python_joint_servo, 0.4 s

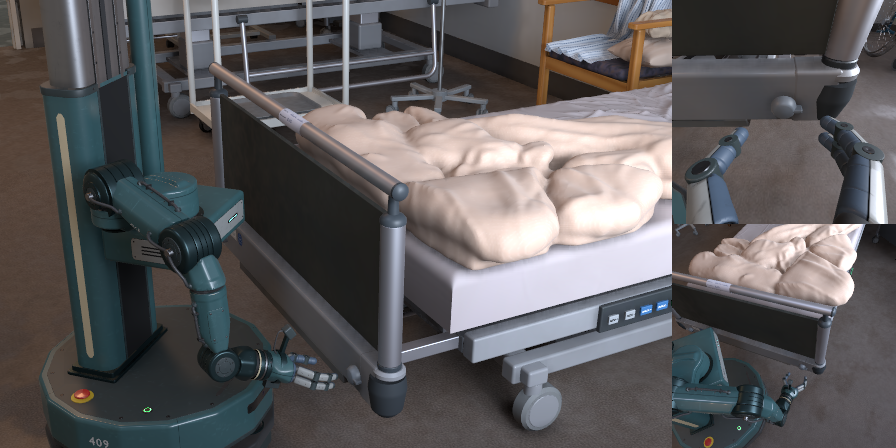R joints 106 -81 93 80 107 66 -85, 438 -111 367, 66 66 -36, 71 -70 4, 72, tips 0 -44 122, 10 42 123, -10 42 123. Torso joints 299. Camera 975 -1602 1391, -29 87 -41, 95 32 0
arm.servo_j([1.856, -1.418, 1.625, 1.391, 1.872, 1.159, -1.482])
arm.gripper.move(0.072)
arm.move_thumb(0.000, -0.044, 0.122)
arm.move_index(0.010, 0.042, 0.123)
arm.move_middle(-0.010, 0.042, 0.123)
torso.move(0.299)

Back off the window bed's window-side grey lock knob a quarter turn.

arm.servo_j([1.546, -1.104, 2.013, 1.010, 1.905, 1.421, -1.520])
arm.gripper.move(0.062)
arm.move_thumb(0.000, -0.042, 0.123)
arm.move_index(0.010, 0.041, 0.123)
arm.move_middle(-0.010, 0.041, 0.123)
